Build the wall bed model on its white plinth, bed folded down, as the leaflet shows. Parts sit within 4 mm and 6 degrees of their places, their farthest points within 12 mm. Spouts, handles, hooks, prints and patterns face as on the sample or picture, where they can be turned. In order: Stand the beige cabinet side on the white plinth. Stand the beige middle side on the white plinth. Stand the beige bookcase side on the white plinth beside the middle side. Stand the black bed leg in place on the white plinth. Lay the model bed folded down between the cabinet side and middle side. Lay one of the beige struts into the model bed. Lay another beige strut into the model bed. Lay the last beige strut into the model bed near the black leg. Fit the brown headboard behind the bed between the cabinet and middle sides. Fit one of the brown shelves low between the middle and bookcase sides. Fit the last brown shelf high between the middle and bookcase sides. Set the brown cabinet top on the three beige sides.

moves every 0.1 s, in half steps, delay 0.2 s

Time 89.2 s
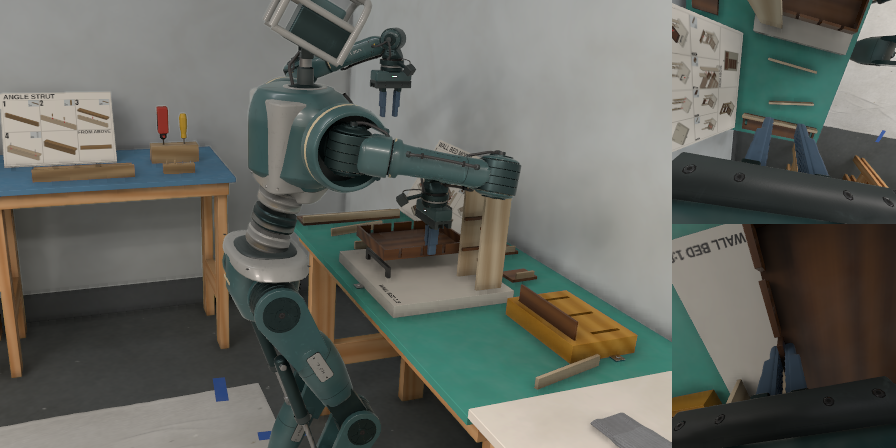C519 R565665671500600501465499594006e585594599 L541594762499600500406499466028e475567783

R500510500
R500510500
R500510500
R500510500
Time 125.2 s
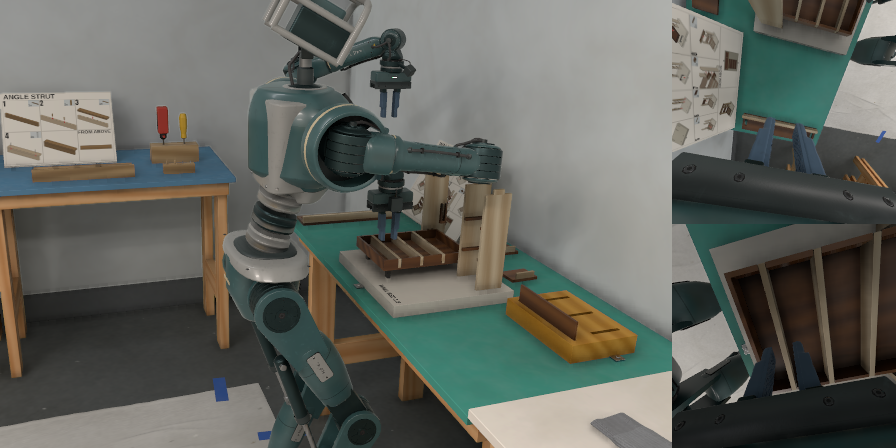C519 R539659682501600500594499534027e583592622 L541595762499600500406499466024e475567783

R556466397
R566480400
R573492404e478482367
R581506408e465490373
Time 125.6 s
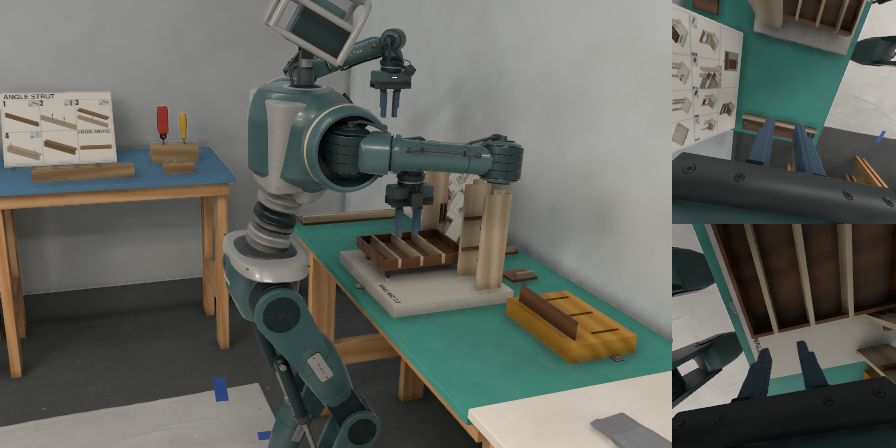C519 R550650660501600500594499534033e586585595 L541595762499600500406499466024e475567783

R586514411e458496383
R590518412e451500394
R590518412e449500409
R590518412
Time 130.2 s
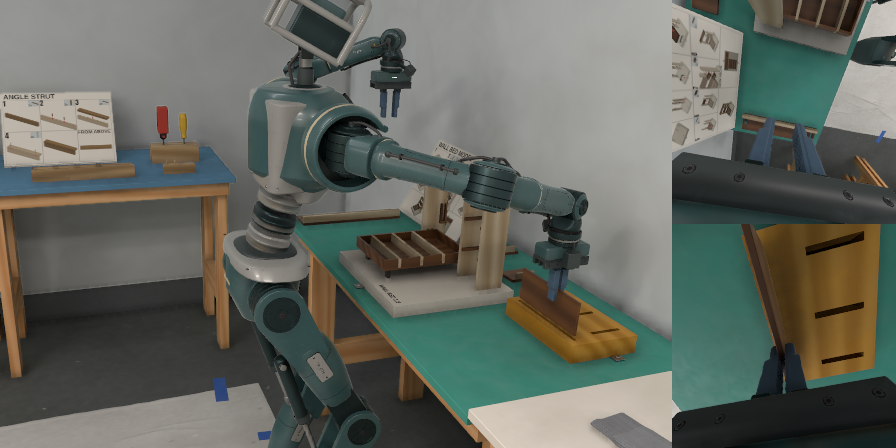C519 R625659603500600499594500534005e571585555 L541595762499600500406499466024e475567783

R520406557e524466539
R520404571e528460550
R517406583e532460563
R512410588
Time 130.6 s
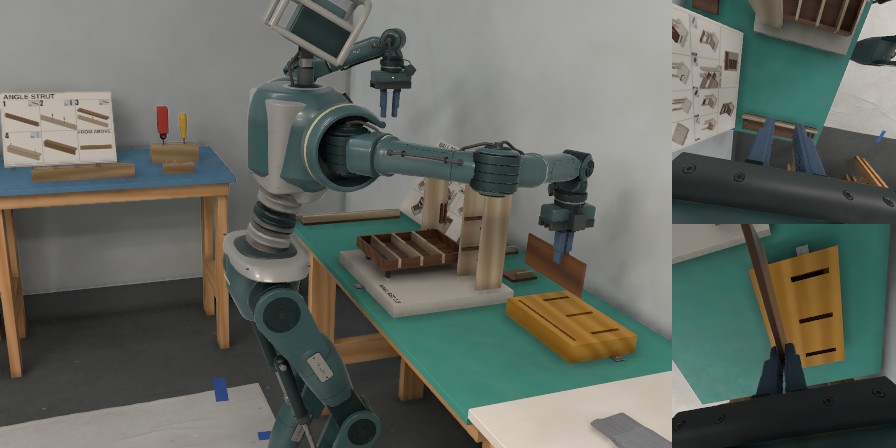C519 R629642612500600499594500534005e574581559 L541594762499600500406499466024e475567783

R504416595
R497420599
R492424605
R491428605
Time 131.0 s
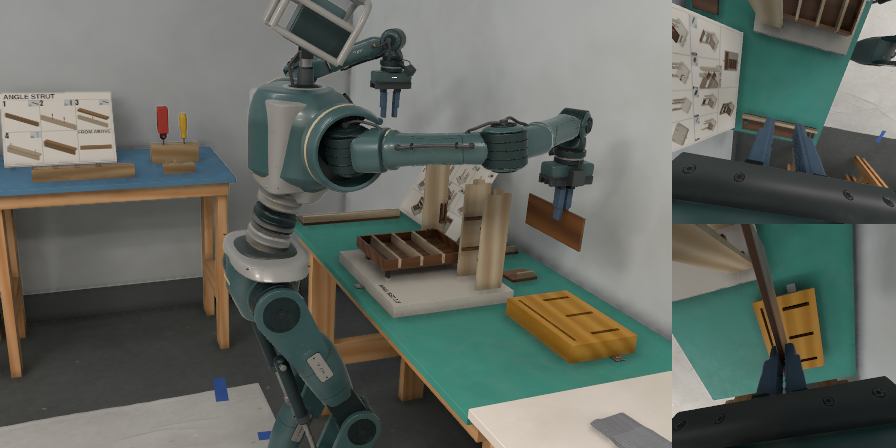C519 R631624631500600499594501534005e581573573 L541595762499600500406499466024e475567783

R479434603502498499500
R469442602
R453456598
R438468597
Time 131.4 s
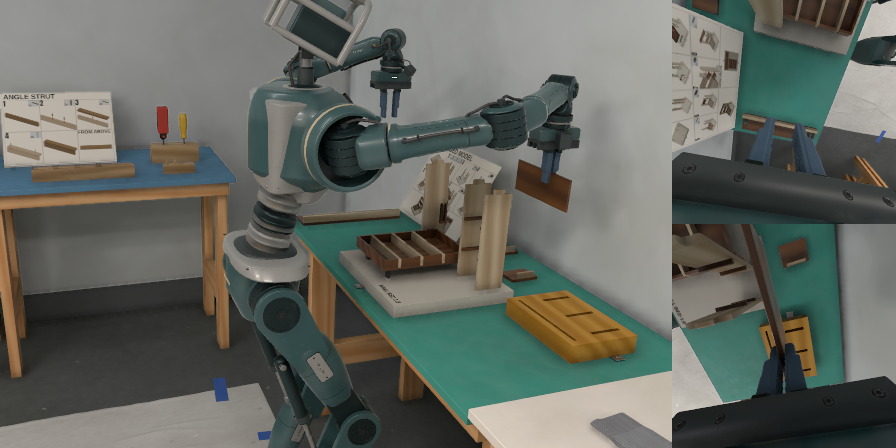C519 R628609653500600499594500535005e584566592 L541595762499600500406499466024e475567783

R425476596500500500500e491478559
R418482594e488476562
R414484593
R416486593500500500500
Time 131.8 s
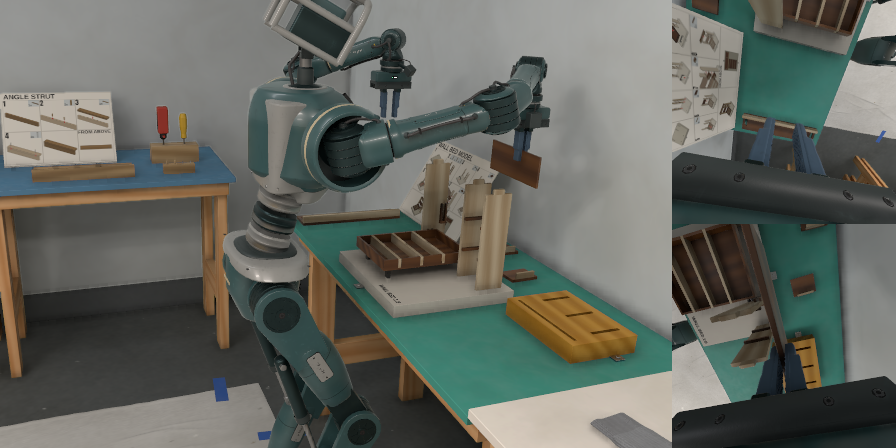C519 R614602674501600499594500534005e583561606 L541595762499600500406499466024e475567783

R423494582
R436502570
R455512550
R470518532
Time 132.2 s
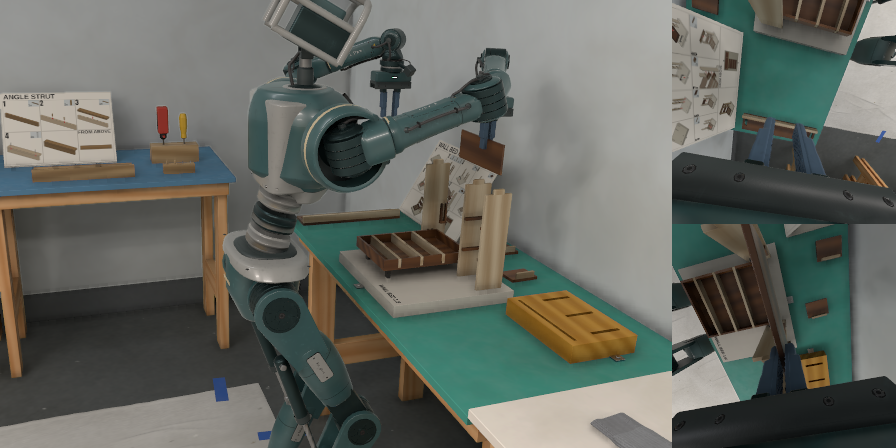C519 R597600693501600499594500534005e579558620 L541595762499600500406499466024e475567783

R486520515
R495518506
hold
R502504499
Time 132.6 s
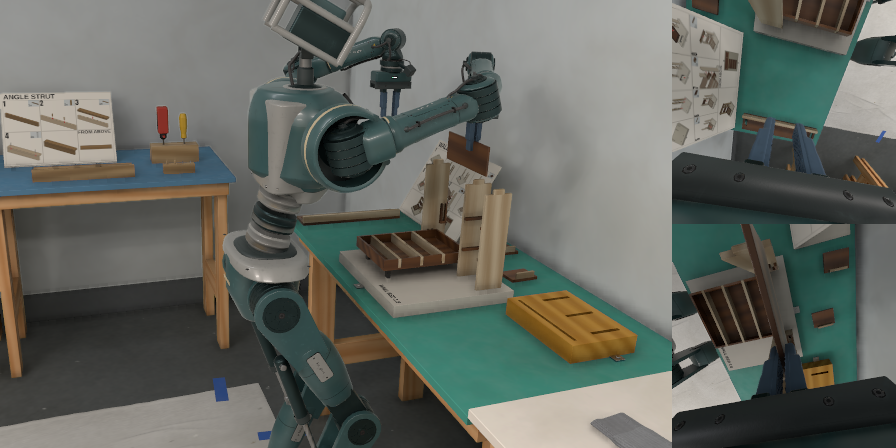C519 R592604699501600499594499534005e578559626 L541595762499600500406499466024e475567783

hold
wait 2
R501504498
R501508498
R500514500
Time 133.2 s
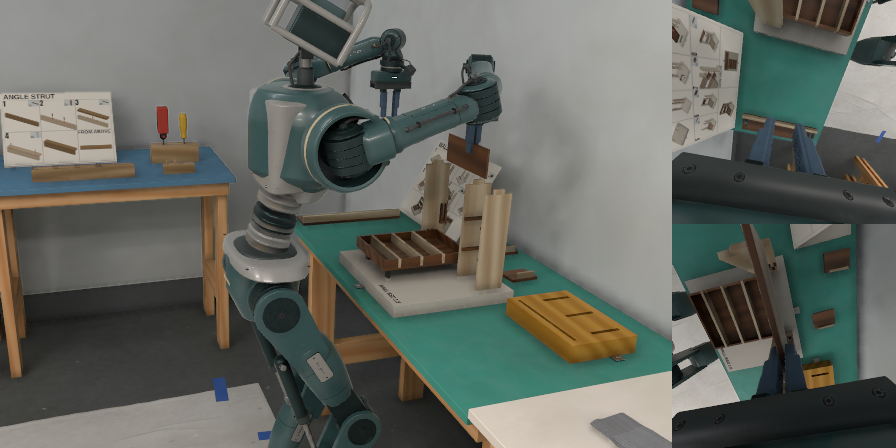C519 R592605699501600499594500534005e578559626 L541595762499600500406499466024e475567783

R500522500
R500532500
R500544500
R500556500
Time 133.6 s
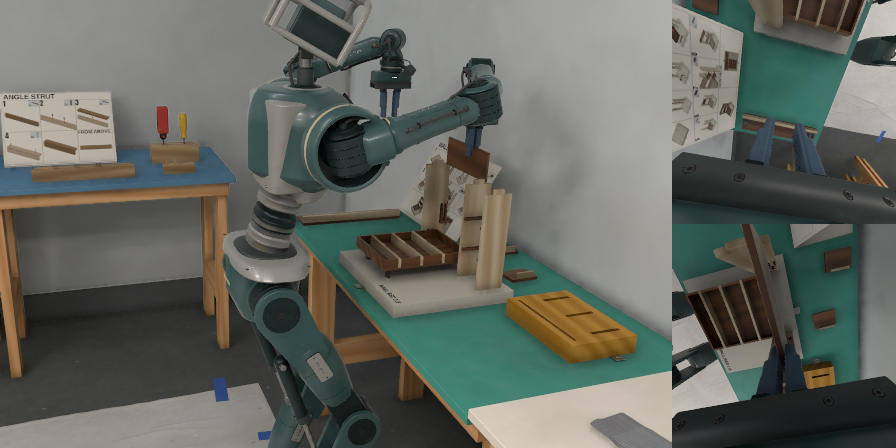C519 R592608699501600499594500534005e579561626 L541595762499600500406499466024e475567783

R500564500
R500570500
R500568500
R500562500
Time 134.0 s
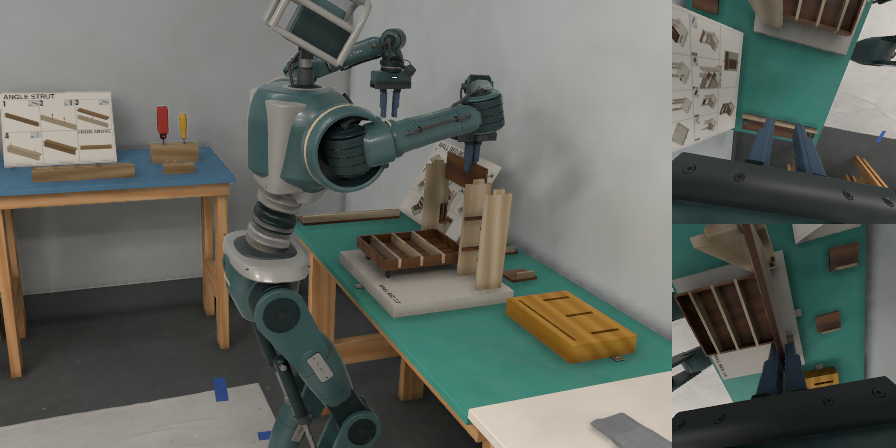C519 R592619699501600499594500534005e580566625 L541595762499600500406499466024e475567783

R500546500
R500530500
R501514502
R500504500
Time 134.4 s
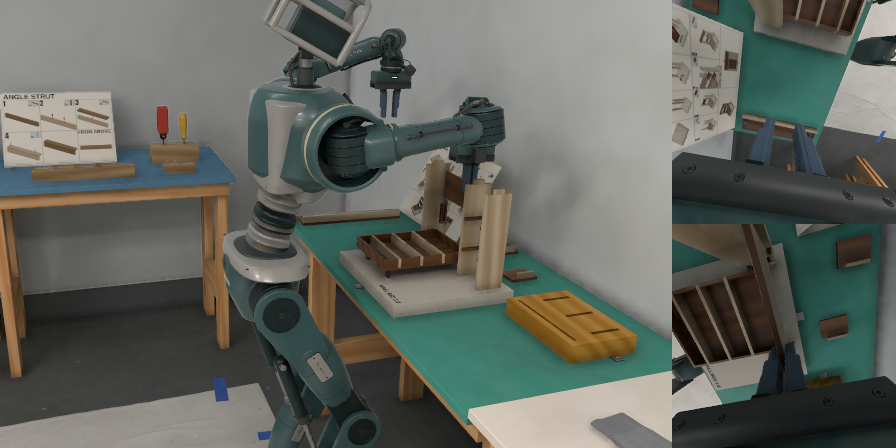C519 R592632699501600499594500535005e582573625 L541595762499600500406499466024e475567783

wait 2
R500500500
R500502500
R500504500
R498506501
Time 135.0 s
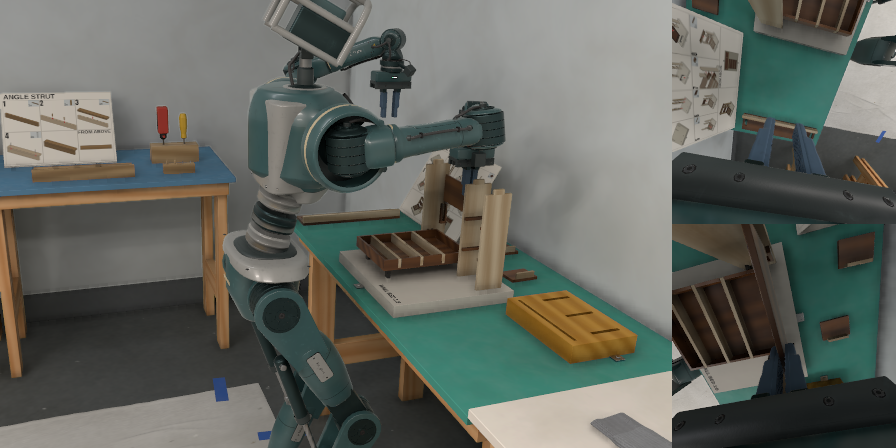C519 R592634699501600499594500535005e582574625 L541595762499600500406499466024e475567783

R498510501
R500512500
R500510500
R500510500
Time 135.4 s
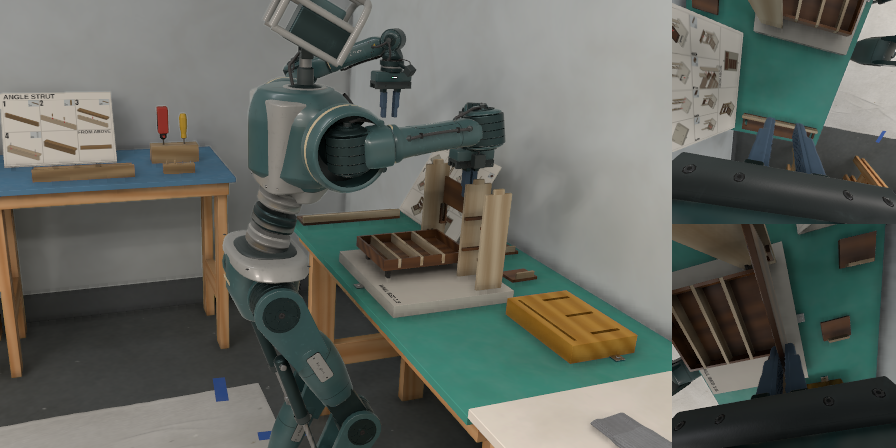C519 R592635699501600499594500535005e582574625 L541595762499600500406499466024e475567783

R500510500
R500512500500502500500
R500510500
R500510500
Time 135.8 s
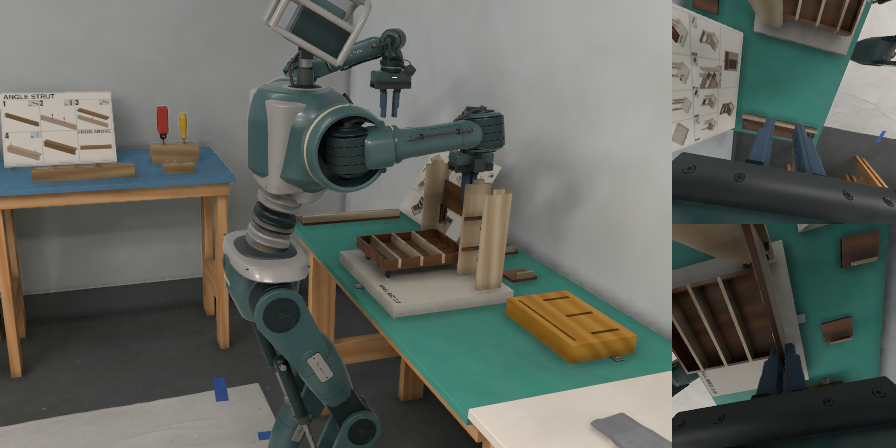C519 R592638699501600499594500535005e582576625 L541595762499600500406499466024e475567783

R500512500
R500512500
R500510500
R500510500
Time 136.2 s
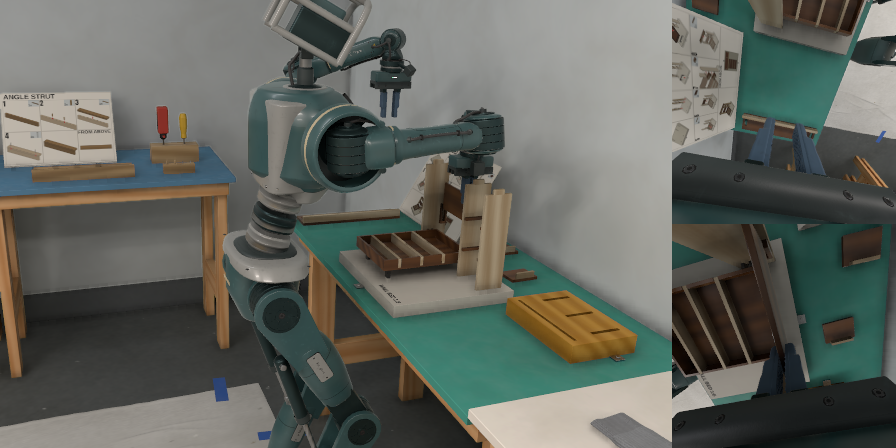C519 R592640699501600499594500534005e582577625 L541595762499600500406499466024e475567783

R500512500
R500512500
R500512500
R500510500
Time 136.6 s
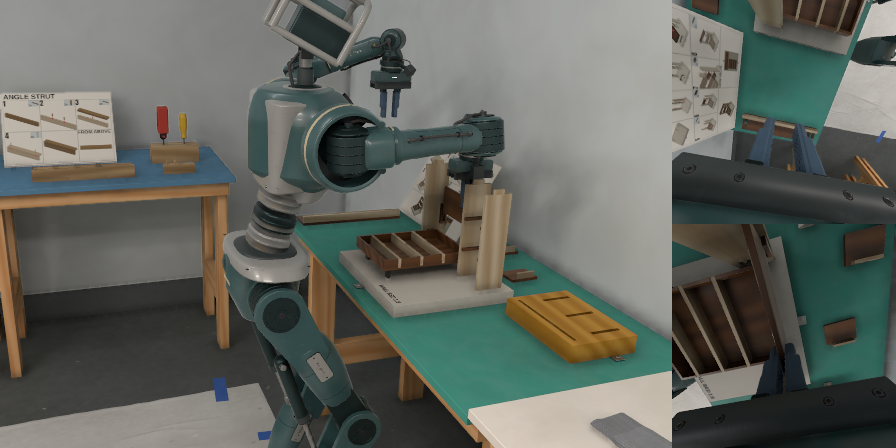C519 R592643699501600499594500534005e582578625 L541595762499600500406499466024e475567783

R500510500
R500512500
R500512500
R500510500
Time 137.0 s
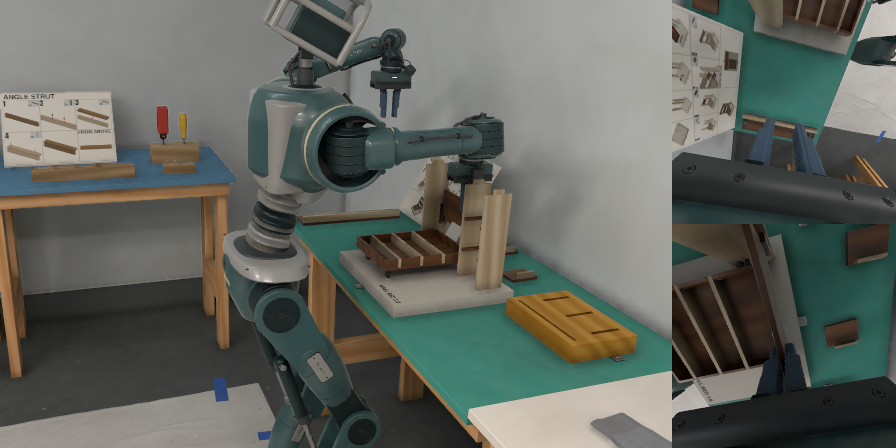C519 R592645699501600499594500534005e582579625 L541595762499600500406499466024e475567783

R500510500
R500510500
R500508500
R500506500
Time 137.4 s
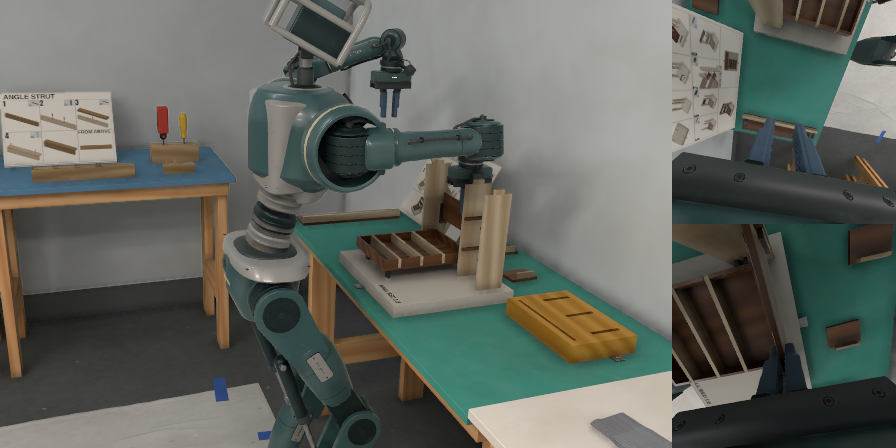C519 R592647699501600499594500534005e582581625 L541595762499600500406499466024e475567783

R500504500
hold
hold
R500502500500500500519
hold
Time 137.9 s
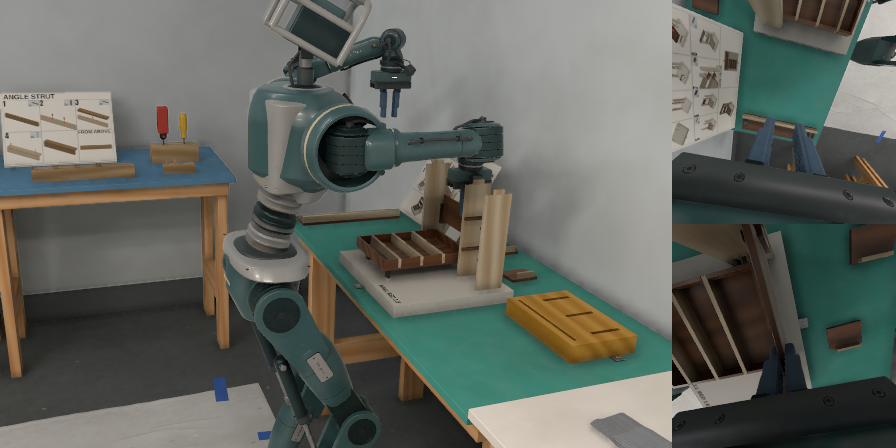C519 R592649699501600499594500534005e582581626 L541595762499600500406499466024e475567783

hold
hold
hold
hold
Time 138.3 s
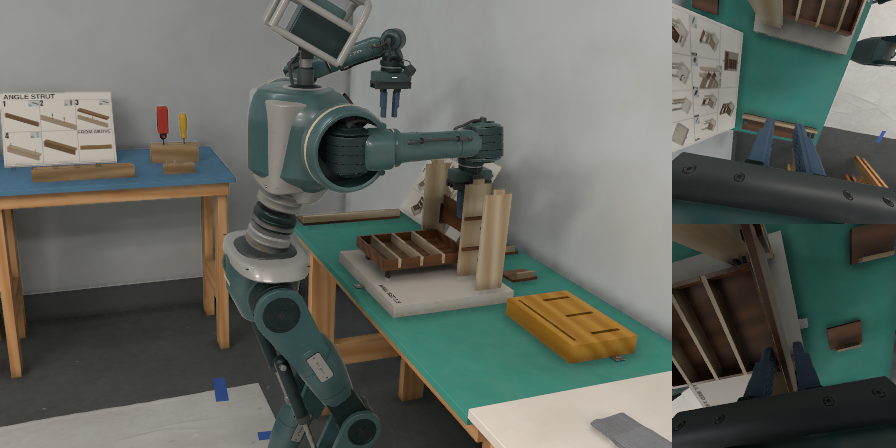C519 R592649699501600499594500534024e582581626 L541595762499600500406499466024e475567783

R500492500
R500480500
R499464498
R500452494
R499434484
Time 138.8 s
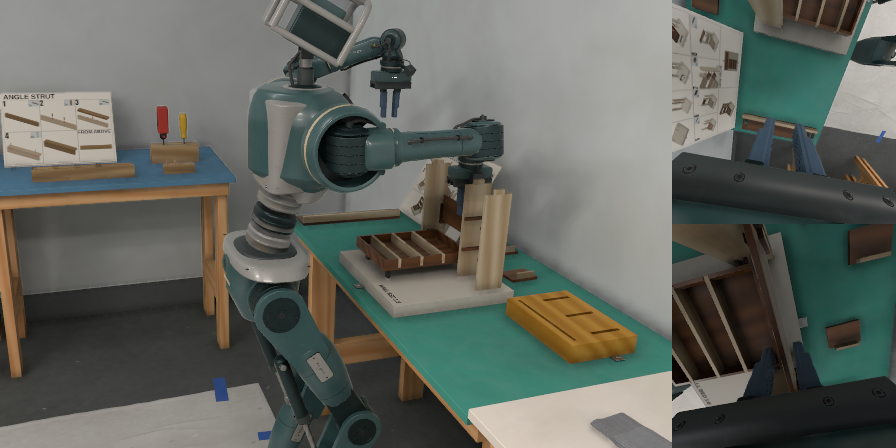C519 R592646699501600499594500534024e582580625 L541595762499600500406499466024e475567783

R499422469
R497410455e505442455
R496406440e504440444
R496402432e502450432
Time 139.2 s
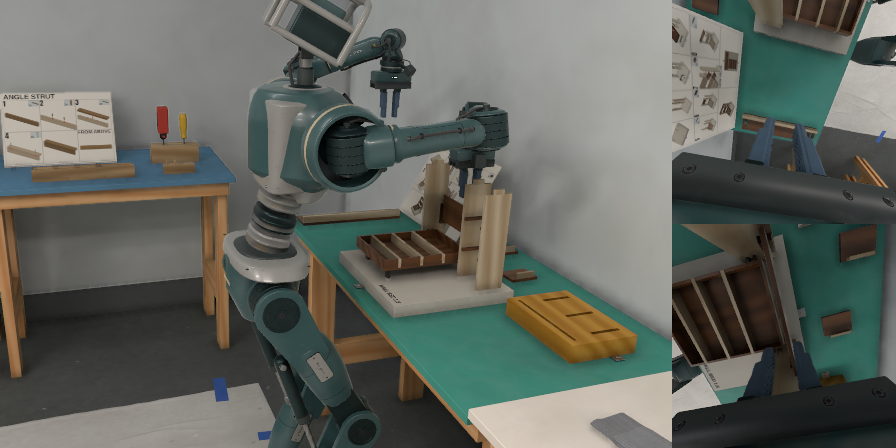C519 R591632694501600500594499534024e583573621 L541595762499600500406499466024e475567783

R496404426e499456429
R500412418
R506424412
R516442403
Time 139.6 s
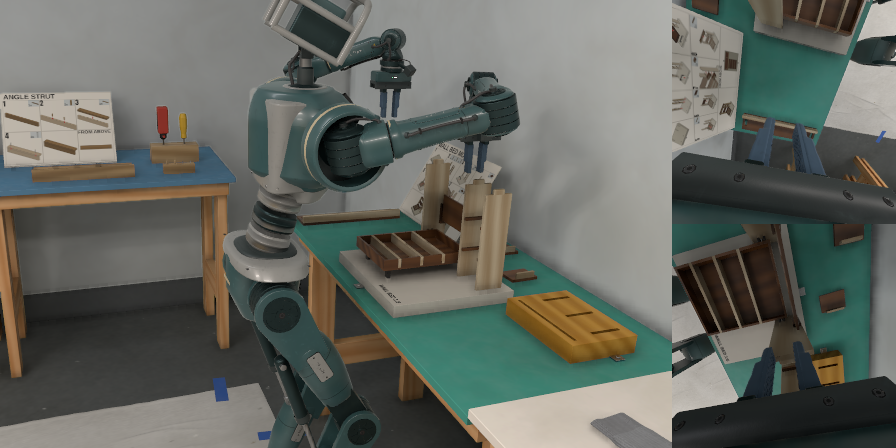C519 R590611679501600500594499534024e583562607 L541595762499600500406499466024e475567783

R524460394 L500500500
R530476386
R535484383
R533488381
